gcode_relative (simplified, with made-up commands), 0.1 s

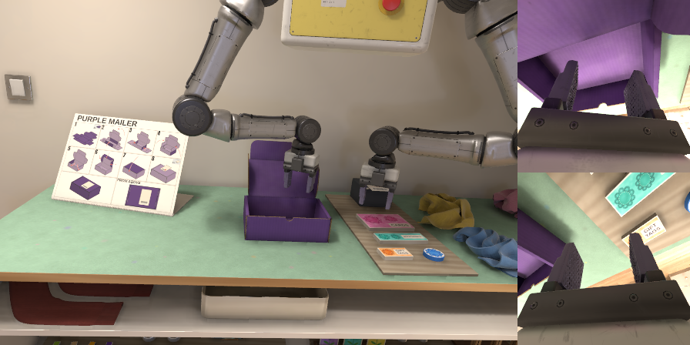R 95 -123 129, 0 -1 -100, -17 -99 1, 60. L 135 99 129, 0 1 -100, -17 -98 -1, 60. Base. Camera -879 -10 466, 93 22 -29, 25 -97 7

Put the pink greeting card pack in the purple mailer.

T1 G91 G1 X12.1 Y-11.7 Z-0.7 A-1.0 B-0.1 C2.0 S93.6
T2 G91 G1 X2.8 Y-9.1 Z-1.0 A1.1 B0.0 C2.0 S93.8
